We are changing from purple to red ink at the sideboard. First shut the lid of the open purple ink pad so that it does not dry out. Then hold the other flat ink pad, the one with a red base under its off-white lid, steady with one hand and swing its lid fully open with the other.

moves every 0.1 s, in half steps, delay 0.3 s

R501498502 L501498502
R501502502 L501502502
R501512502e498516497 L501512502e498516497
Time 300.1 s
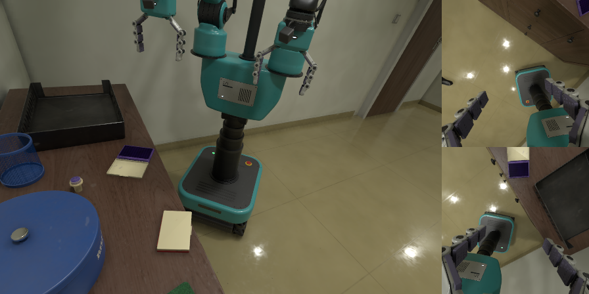C536 R460550429500600500404500529116e489439517 L547553402500600500404500529116e574439489

R501528502e499534498 L501528502e499534498
R501546502e498550497 L501546502e498550497
R501560502e498556492 L501560502e498556492
R501562502e497556490 L501562502e497556490
R501556502e499554494 L501556502e498554492
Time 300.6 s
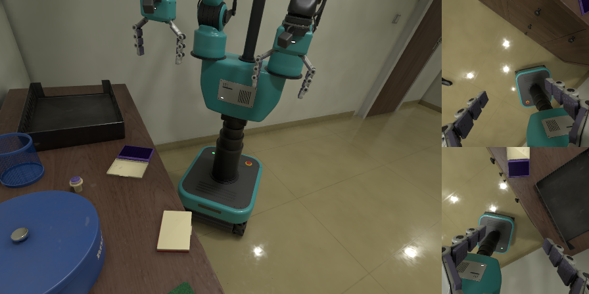C536 R460554429500600500404500529116e489441516 L547557402500600500404500529116e574441488

R501550502e499552498 L501550502e498554497
R502548503e499552498 L499548503e499552498
R501548502e499552498 L499548503e499552498
R501546502e499552498 L499546503e499552498
R499546503e499552498 L501546502e500552500
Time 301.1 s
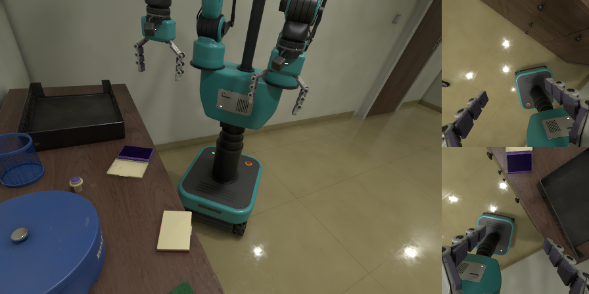C536 R460566429500600500404500529116e489452515 L547569402500600500404500529116e574453487

R499540503e501552502 L501540502e501552502
R499528503e501544506 L501528502e501544506
hold
R501502502
hold
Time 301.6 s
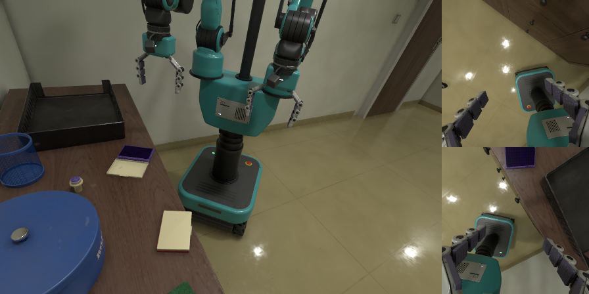C536 R460576429500600500404500529116e489463516 L547579402500600500404500529116e574464488

hold
R500500488496498500500 L481502487497510504500
R500500475494496501488 L458506475498520508482
R497500458491494500500 L426508459496530514500
R495502446489492501500 L404508448495534516464
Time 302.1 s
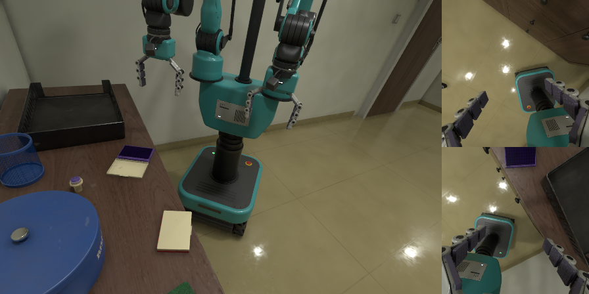C536 R460577429500600500404500529116e489466517 L547581402500600500404500529116e574467489

R492502438488492502500 L388506444495538519500
R492502438486492503500 L383506444495540519471
R492504438486492503500 L380506446495540519500
R492506438486490503500 L379506449495540519475
R492510438488490502500 L379506449495540519500
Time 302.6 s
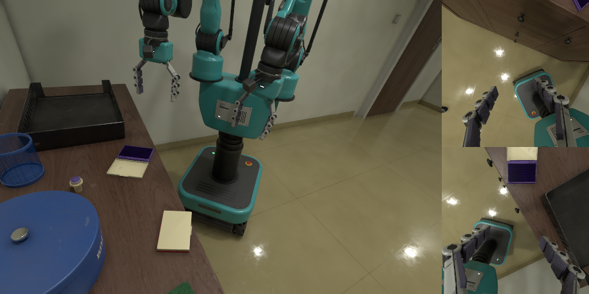C536 R459578418499600493403501524104e488467512 L530583392490599499414492550077e570470480

R492512438487490501500 L377506450496540521475
R493514439487492501500 L377506450496540521500
R493516439485492502500 L377506450496540521500
R493520439486492503500 L378508451495540519500
R493524442486492503500 L378510451495540519500
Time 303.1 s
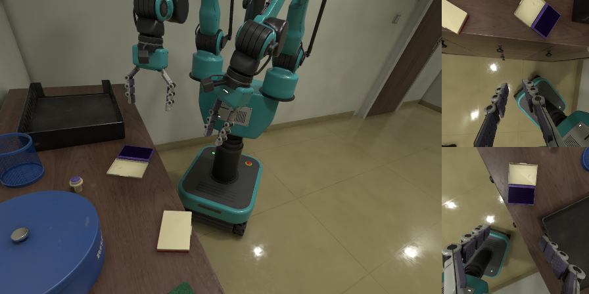C536 R457581405499599484401501517104e486470504 L504585381477597501433483573026e561476467

R492528445488492502500 L378512451495540519500
R491532448487492501500 L380512450496540521500
R490536450487490501500 L380514450496540521500
R490540458486490503500 L383518451494540522500
R490542466486490503500 L389524454493540520500
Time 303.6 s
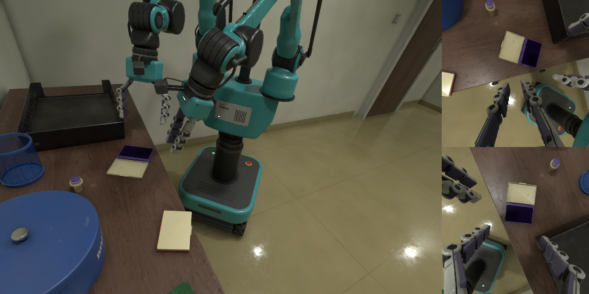C536 R455586392498597475401501511104e483473496 L478587370466594507460479589026e550488453

R492542474488492502500 L403528458493540520500
R494534485489494501500 L429528469494534517500
R497526490489494501500 L453528478497528515500
L478518489497518511500
R500504500
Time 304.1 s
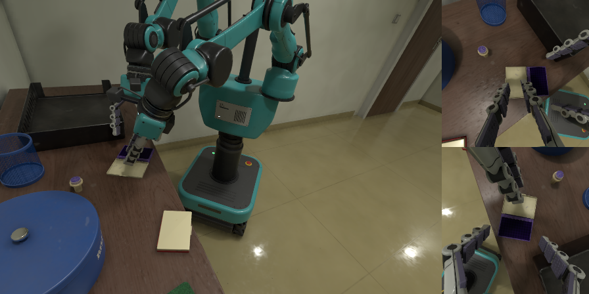C536 R453595384499594466400500504104e480478488 L455592360457589516491478597026e539510440

hold
hold
hold
hold
hold
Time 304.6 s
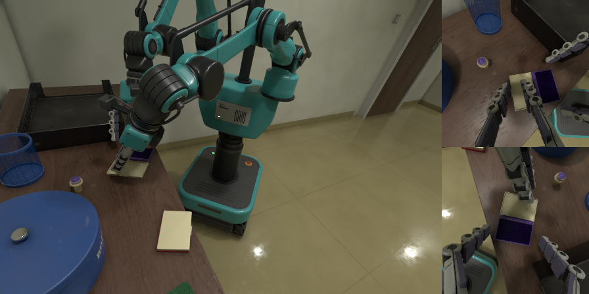C536 R452598383499593462400500502104e479479486 L451596358453586519502480598026e536521436

R504494503 L503492501
hold
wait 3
R502512499 L502514499
R500528496 L501532497500502500500
R502532495 L501536497
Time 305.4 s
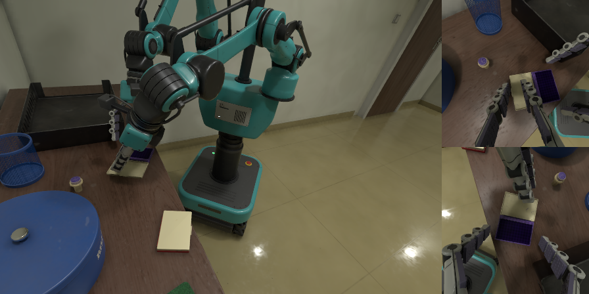C536 R453598383499593462400500502104e479479486 L451595358453586519502480598026e536521436

R501528497 L502530499
R503516501 L501516502
L502506503
hold
R501498502
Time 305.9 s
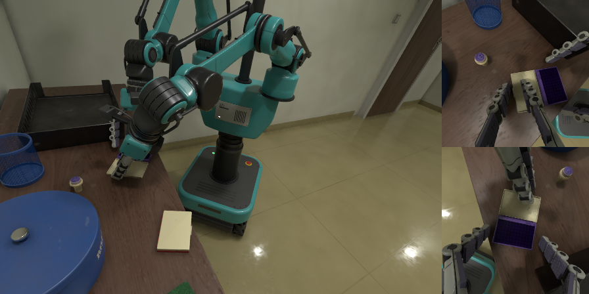C536 R452604382499593462400500502104e478482482 L450601357454586519503480598026e535525435

R501498502500500500481
hold
hold
hold
hold
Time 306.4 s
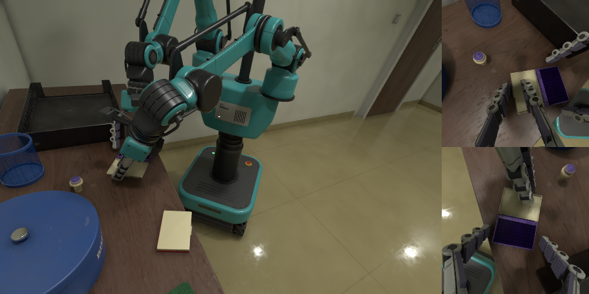C536 R452604383499593462400500502103e478482482 L450602358454586519503480598026e535525434

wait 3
L502498508
L503496517
L503488517
L502476512
L501466511506500499500
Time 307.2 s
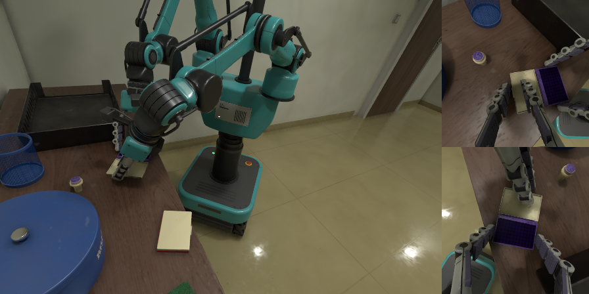C536 R452605383499593462400500502089e478482482 L451602358454586519503480598026e535525435

R501496497 L501460511512500500500
L502456515516500500500
L505454520519500501500
L505454529521500500500
L505456538522500499500
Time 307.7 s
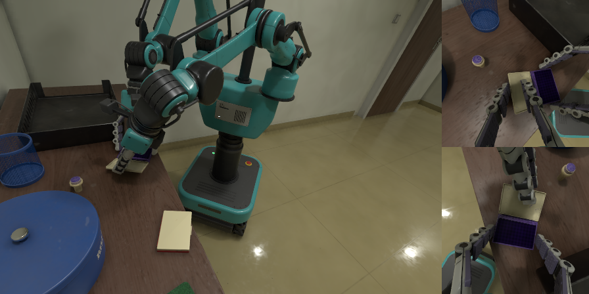C536 R452604383499593463400500502089e478482482 L451597360454586522502477597027e536522436

L506464547522502499500
L504472553525502500500
L505484557525502500500
L506494556524500498500
L505498554524500498500
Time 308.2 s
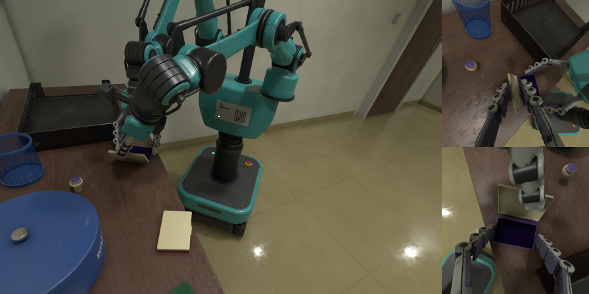C536 R453604383500593463400500501089e478482482 L451588366453582533502464593027e536522435

L506506552522500499500
L506516547523500501500
R501496502500500500515 L506522543522500499500
L505530538516502500500
L503536533509502500474
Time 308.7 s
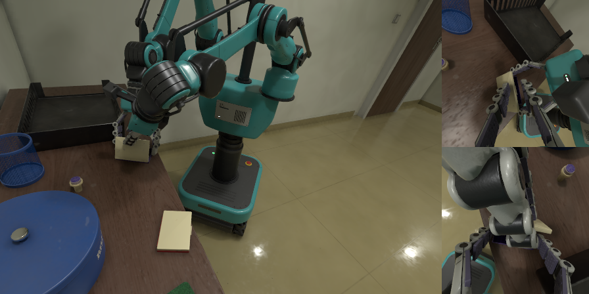C536 R452604382499593462400500502089e478482481 L452588377454576546502449586026e537519437

L502540524
L500540516
R503490501 L500534509500500500500
R503480501 L500528504
R503472501 L502522503
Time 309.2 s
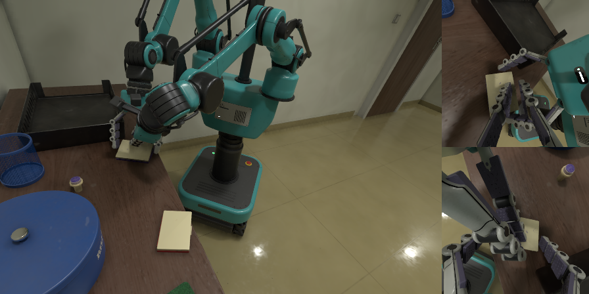C536 R452604383499593462400500502104e478482482 L452596384454571553502441581006e536520436

R501468502 L501520502
R501476502 L501516502
L501514502
hold
R502496499
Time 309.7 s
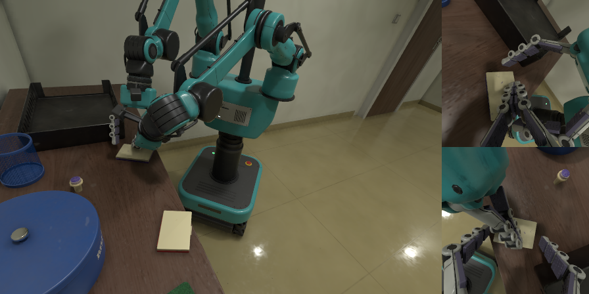C536 R453600383499593462400500502104e478481483 L452601384454571553502441581000e535522436

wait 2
R500490500 L501496502
R500484500 L501482497497500499500
R500484500 L503472477490498503500
R501488502 L508464454483494510521
L531462425475492516500
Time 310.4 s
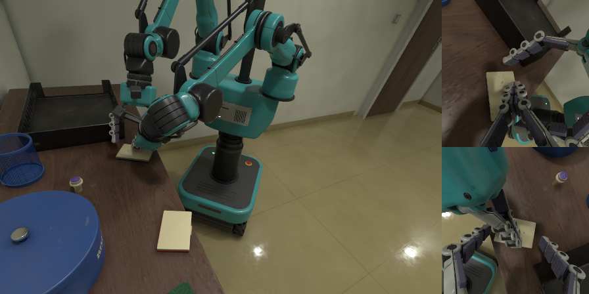C536 R453599383499593462400500502104e479480484 L452601384454571553502441581000e535523435

R503492501 L552464402470490519540
R507474492 L573470390468488520537
R512452480500500500474 L584474388466488521537
R525432454 L589478390466488521500
R540424429 L593480392464488522531
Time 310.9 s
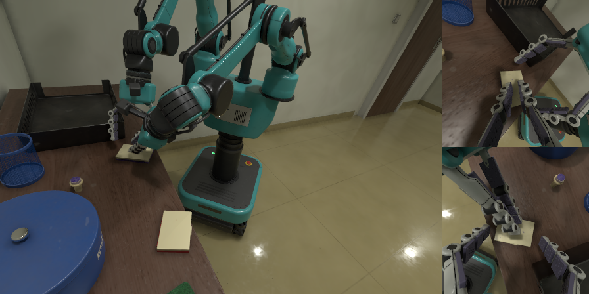C536 R452597382499593462400500502104e479479486 L456595373447573543503451587026e540518435

R555432407499500503500 L596486393464488522500
R565446395 L596490393464488522530
R571460389497498504500 L597494395466488521500
R571472386496496505500 L595496396468488520500
R573482385496494505500 L589504401470490517500
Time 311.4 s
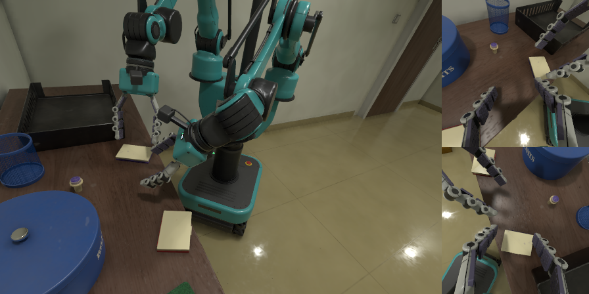C536 R458586372499593463400500502078e482479485 L474591350433571520501475597084e552513432

R573492385496494505500 L579512412474490515500
R573502385496496505500 L554520433
R573512385496496505500 L530524456491496505500
R572522388496496505500 L511518478
R568534393496496505500
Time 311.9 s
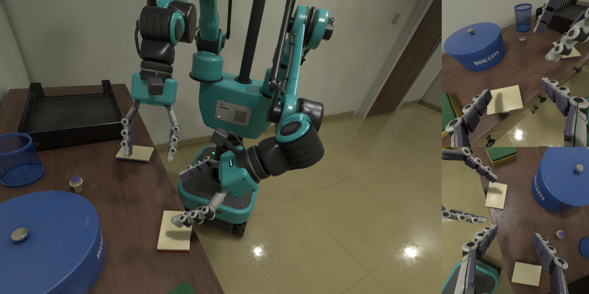C536 R473580347497592462400497500078e487488472 L493592328423563499496497600104e563517427

R561548404496496505500
R552558420495494503500
R533558445495496503500
R519550469497496502500 L498496501
R507530487
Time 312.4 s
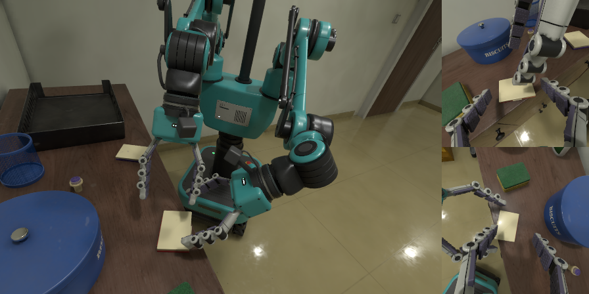C536 R488586324495592461400493497078e493509455 L497596322421561495494500600104e565522424

R503514496498498501500 L499496503
hold
hold
hold
hold
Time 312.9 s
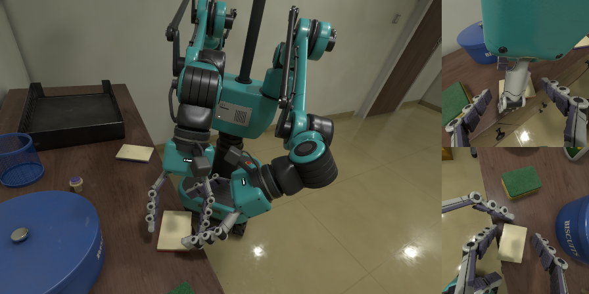C536 R492595316494591459401491495078e495522449 L497596322421562495494500600104e565522424

hold
R496496505 L497496504
L495496503
R496494505
hold
L499496503
hold
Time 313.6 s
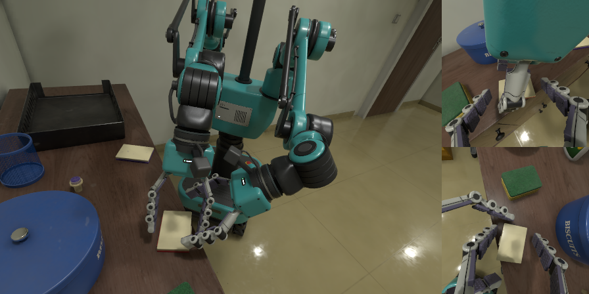C536 R492596316494591459401491494078e495522449 L497596322421561495494500600104e565522424

hold
R497516499 L499514498
R497532495 L500532496
R497538495 L500538496
R498530497 L499530498
R499516503 L498516501
R497506504
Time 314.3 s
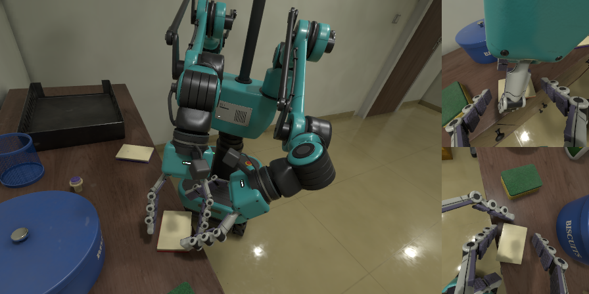C536 R492598316494591459401491494078e495523448 L497598322421562495494500600104e565524424

L499500503
hold
R499498503
R499496503500500500476 L499496503500500500477
hold
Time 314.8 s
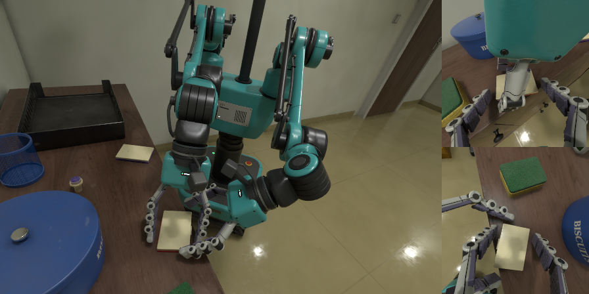C536 R492602315494591459401491494078e495526447 L497603321421561495494500600104e564527422

hold
hold
hold
hold
hold
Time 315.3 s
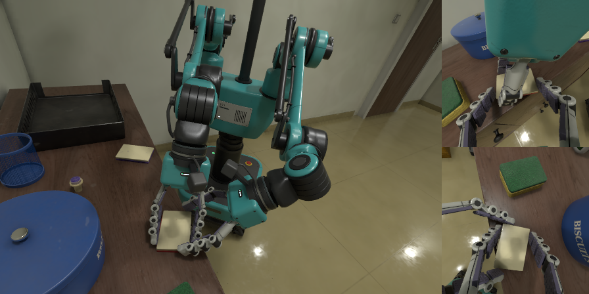C536 R492602315494591459401491494061e495526447 L497603321421561495494500600089e565527422

hold
L499494503
L499492503
L497486502
L497482502
L495474503
L492470502
L488464502
L488464502
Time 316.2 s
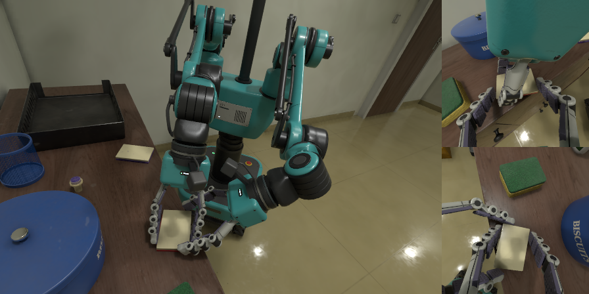C536 R491602315495591459401492494061e495526447 L497602321422562496494500600089e564527423

L489476501
hold
hold
hold
hold
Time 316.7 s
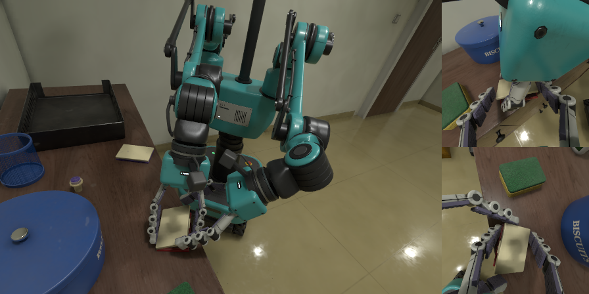C536 R491602315494591459401491494063e495526447 L495597321422562496494500600089e564525423

R502498503500500500513
hold
hold
R499498503 L499496503
L499496503500500500515
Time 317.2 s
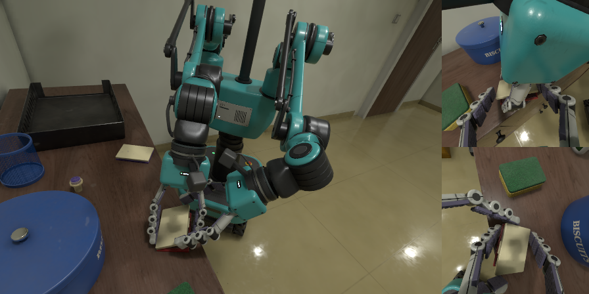C536 R491602315494591459401491494068e495526447 L495596321421562496494500600089e564525424

hold
hold
hold
hold
hold
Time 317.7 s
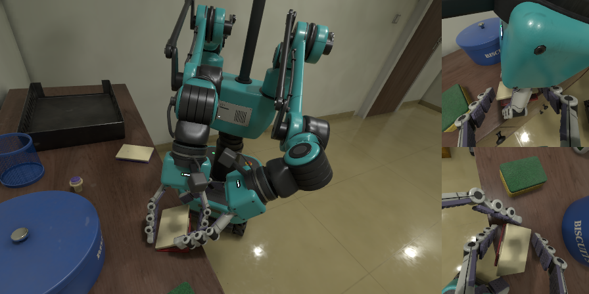C536 R492602315494591459401491494077e495526447 L495596321421561496494500600099e564524424

R497486506 L502504503
R494468515 L508518502
R492462518 L514532504
R494470515 L518538504
L515534503
L510522501
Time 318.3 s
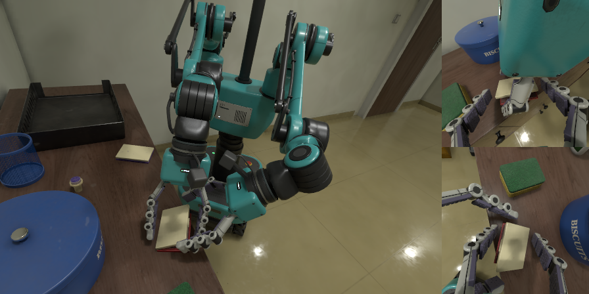C536 R491600316494591459401491494077e495524448 L495598321421561496494500600104e564525423

L504510503
hold
hold
L499496503500500500481
hold
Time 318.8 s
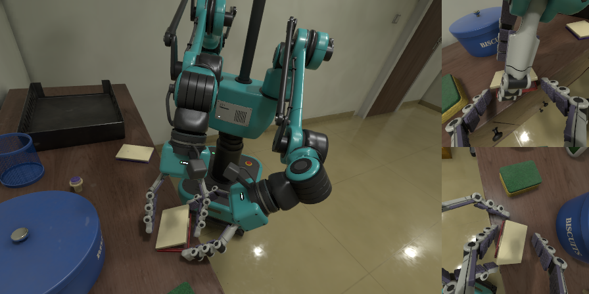C536 R491598317494591459401491494077e494520449 L498604321421561496494500600104e565528422

hold
hold
hold
hold
hold
hold
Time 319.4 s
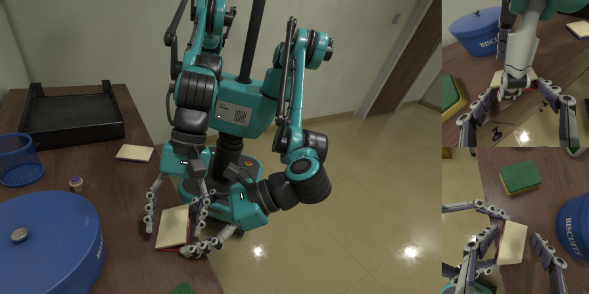C536 R491598317494591459401491494077e494520449 L498604321421561496494500600089e565528422

R491496500499500498492
R485494502500500500478
R480478502499500503500
R481460504499500507483
R480452502499500510500
R476454502500500512489
R471462502500500512500
R464472502500500512493
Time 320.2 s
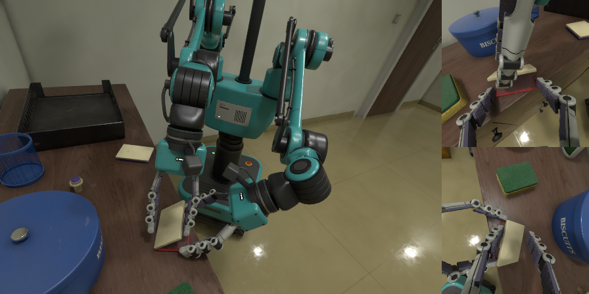C536 R488595317493591459401490494045e494519450 L498604321421561496495500600089e565528422

R462484501497500511500
R459494500497500511500
R456504500497500511500
R454512500500500512500
R454520500500500512500
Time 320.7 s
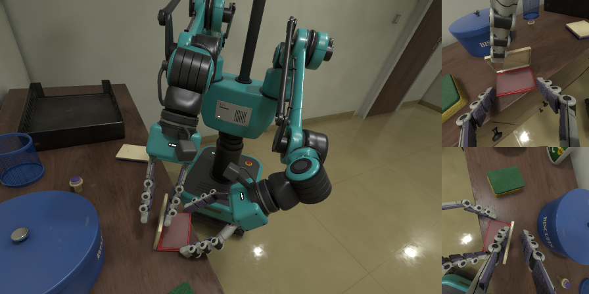C536 R482588317486590459402482494027e493518450 L498604321421561496494500600089e565528422

R459528500500500512500
R466534501500500512500
R473538501499500510500
R483538503499500510500
R489534501499502507500
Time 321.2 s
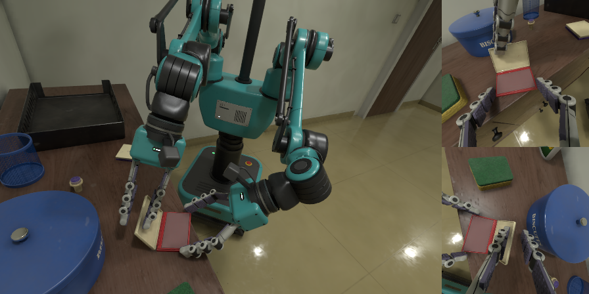C536 R473592316479588458404474494027e491519450 L498604321421561496494500600089e565528422

R497528502
R499520503
R499512503
hold
R499500503
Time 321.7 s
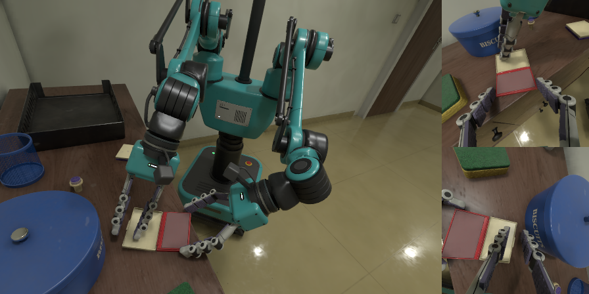C536 R469600316473586458405468495027e491523448 L498604321421561496494500600089e565528422

hold
hold
R500484504 L500498500499500498515
R501466506500500500533
R504438511
R508414514 L500492504
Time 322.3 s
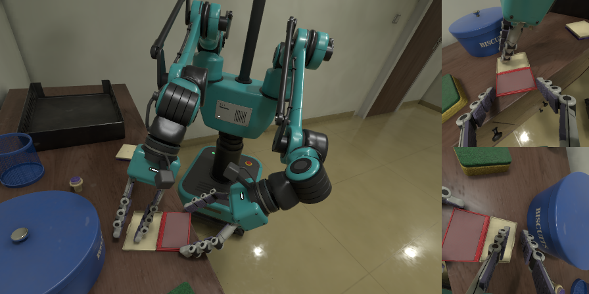C536 R470602316473586458405468495026e491524448 L498604321421561496494500600089e565528422

R510396517 L506472506
R511390519 L514448504
R508396518 L523420503
R507410517 L527400503
R504432511 L528398505
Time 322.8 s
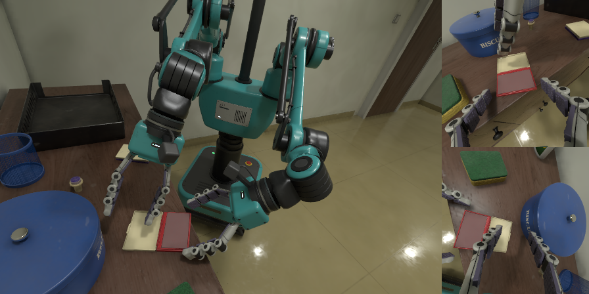C536 R471587318473586458405468495060e492516451 L498603321421562496494500600104e565527422

R503454510 L525408504
R501474506 L518436504
R500486504
hold
hold
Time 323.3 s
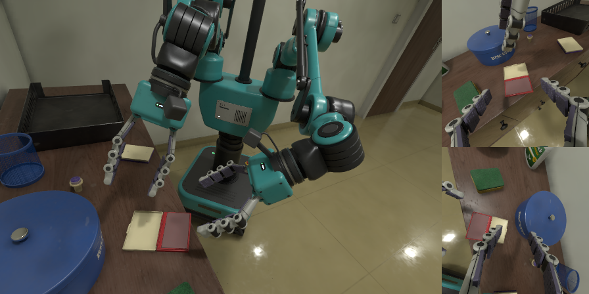C536 R472572321473587458405468495060e492509455 L504584322422562496494500600104e568517426

hold
hold
hold
hold
hold
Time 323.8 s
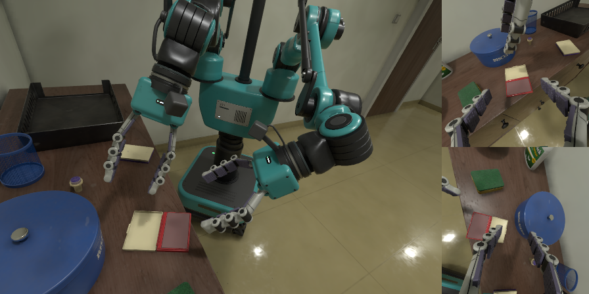C536 R473571321473586458405468495060e492508456 L505582322422562496494500600104e569515427

hold
hold
hold
hold
hold
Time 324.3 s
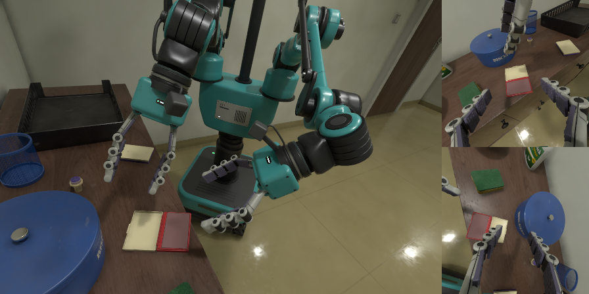C536 R473571321473586458405468495060e492508456 L505582322421562496494500600104e569515427

done
